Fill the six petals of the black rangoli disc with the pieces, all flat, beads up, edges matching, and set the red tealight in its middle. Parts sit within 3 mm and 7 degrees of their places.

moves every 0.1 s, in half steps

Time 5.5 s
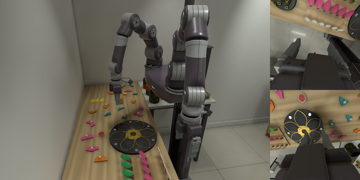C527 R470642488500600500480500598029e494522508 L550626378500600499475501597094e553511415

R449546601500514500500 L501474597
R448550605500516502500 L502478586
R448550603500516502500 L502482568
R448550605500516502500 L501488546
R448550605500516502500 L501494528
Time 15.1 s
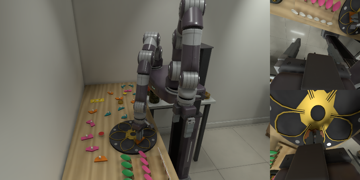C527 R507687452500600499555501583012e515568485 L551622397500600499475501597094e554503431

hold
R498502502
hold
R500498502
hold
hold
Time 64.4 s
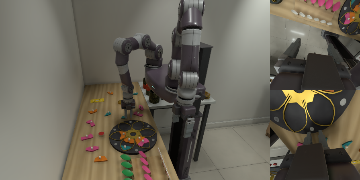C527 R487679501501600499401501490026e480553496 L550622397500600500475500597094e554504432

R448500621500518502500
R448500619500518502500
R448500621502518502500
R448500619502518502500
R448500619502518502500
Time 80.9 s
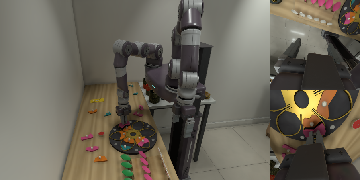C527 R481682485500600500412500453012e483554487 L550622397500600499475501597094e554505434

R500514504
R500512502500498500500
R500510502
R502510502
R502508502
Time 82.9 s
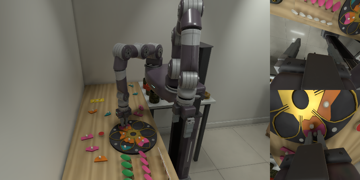C527 R481685484500600500412500452019e482559486 L550622397500600499475501597094e554505434

R493470509500512500500
R484472522500526500507
R466480540498548500500
R451488560500568500500
R434492576500586500500
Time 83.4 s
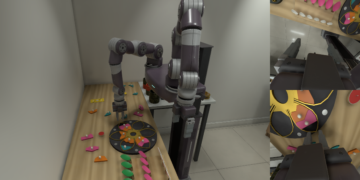C527 R472680494500600500400500492026e476553495 L550622397500600500475500597094e554505434

R429496583500596500500
R425498585500602502500
R425498585502602502500
R429498583502596500500
R434498576500590500500
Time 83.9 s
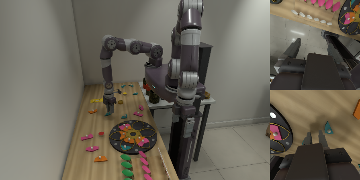C527 R452679517500600500433500574026e461553518 L550622397500600500475500597094e554505434

R447498567500576502500
R462500553500560502500
R474500537502540502500
R484500522502522500500
R493498511500510500500
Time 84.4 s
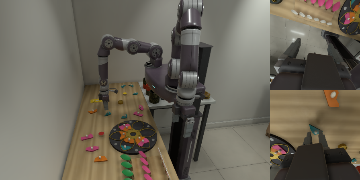C527 R443679527500600500468500595026e457554530 L550622397500600499475501597094e554505434

hold
hold
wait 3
R502498500
hold
hold
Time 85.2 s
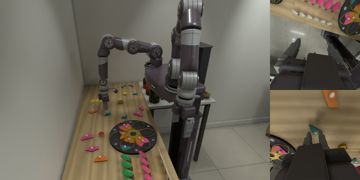C527 R443679527500600500468500595026e457554530 L550622397500600499475501597094e554505434

hold
R510508503
R519520506
R521530508
R519536508
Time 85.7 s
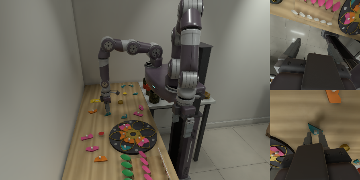C527 R446683528500600500468500595026e456557530 L550622397500600499475501597094e554505434

R513534505
R506530503
R502520502
R502512502500500500482
hold
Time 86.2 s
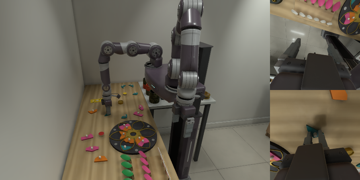C527 R447691528500600500468500595012e455564530 L550622397500600499475501597094e554505434

hold
hold
R502496500
R500486500500500500496
R500474500500498500500
R504464500500488500500
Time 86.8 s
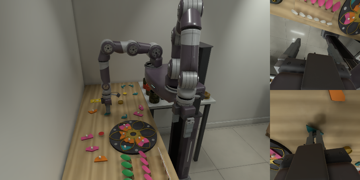C527 R447687528500600500467500594012e455562530 L550622397500600499475501597094e554505434

R507462495500474500500
R513468486500460500500
R520476478500448500500
R527480469500438500500
R534486460500424500500
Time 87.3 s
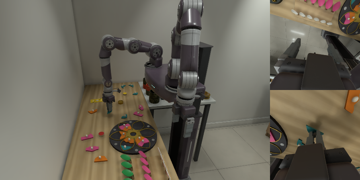C527 R451680522500600500428500569012e458554525 L550622397500600499475501597094e554505434

R541490451500410500500
R544494446500404500500
R546496448500404500500
R544498448500402500500
R544500446500402500500
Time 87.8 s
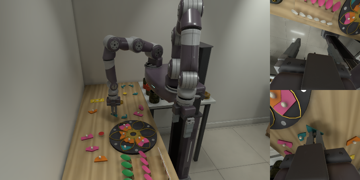C527 R463679507500600500401500487012e465552511 L550622397500600499475501597094e554505434

R544502446498402500500
R542502449498404500500
R539500453498410500500
R535498458500420500500
R530500464500434500500
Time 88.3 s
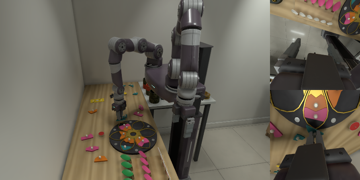C527 R473679494500600501442500419012e475553497 L550622397500600499475501597094e554505434

R523500473500448498500
R514500484498466498500
R509500491498482500500
R506504497500492500500
R502506500
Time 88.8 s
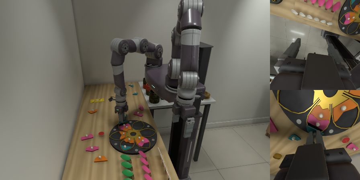C527 R476680490500600500462500407012e479553492 L550622397500600499475501597094e554505434

hold
R500502502
hold
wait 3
R500498502
R500498504
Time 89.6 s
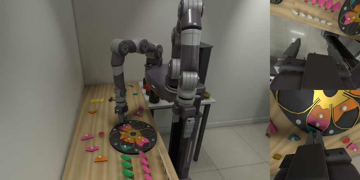C527 R476681490500600500462500408012e479554492 L550622397500600499475500597094e554505434

hold
Re515500522
R500498502
hold
R500500502
R500506502
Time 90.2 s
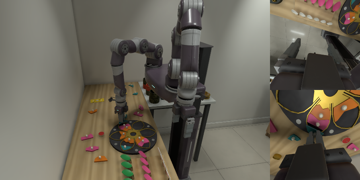C527 R476681490500600500462500408012e479554492 L550622397500600499475500597094e554505434

R500512500498502500500
R500514500
R500512502
R500510502
R500508502
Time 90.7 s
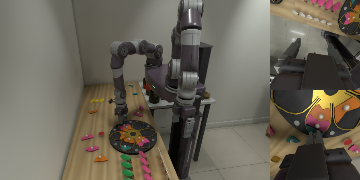C527 R476685490500600500461500408012e478558492 L550622397500600499475501597094e554505434

R500506502
R500506502
R500506504
R500504504
R500504502
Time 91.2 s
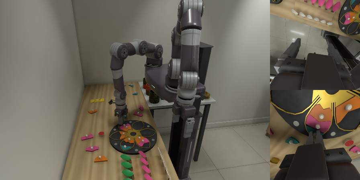C527 R476686490500600500461500408012e477560492 L550622397500600499475501597094e554505434

R500504502
hold
R500500502
hold
hold
R500500502
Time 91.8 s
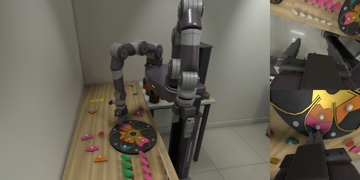C527 R476687490500600500461500408012e477560492 L550622397500600499475501597094e554505434

R500502502500500500510
R500502502500500500507
hold
hold
R502496502
